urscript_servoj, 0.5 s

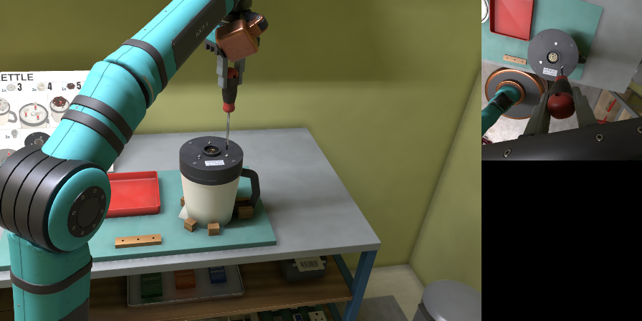R joints 61 5 68 0 107 116, 354 -534 410, 0 0 -100, 5 -100 0, 31. Base. Camera -412 10 811, 67 -51 -54, -57 -82 7
servoj([1.0684, 0.0853, 1.1803, -0.0019, 1.8716, 2.0199])
rq_move(183)
set_base([0.000, 0.000, 0.0000])

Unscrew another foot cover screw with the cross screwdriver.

servoj([1.0689, 0.0722, 1.2327, 0.0005, 1.8326, 1.4265])
rq_move(205)
set_base([0.000, 0.000, -0.0001])
